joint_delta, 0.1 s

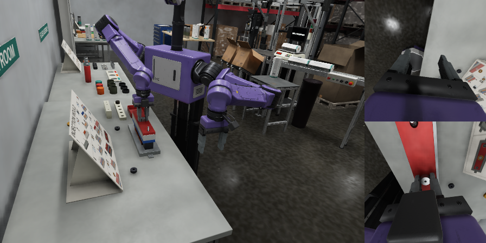R joints 128 4 60 115 -42 -64 47, 330 38 123, 0 -1 -100, 87 -50 0, 25. L joints 149 98 42 112 -47 -128 -58, 400 469 180, 0 0 -100, 86 -51 0, 72. Torso joints 781. Base. Camera 1070 808 635, -73 -52 -44, -61 79 8

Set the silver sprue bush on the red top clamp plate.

R499501499501498502500540 B500500500
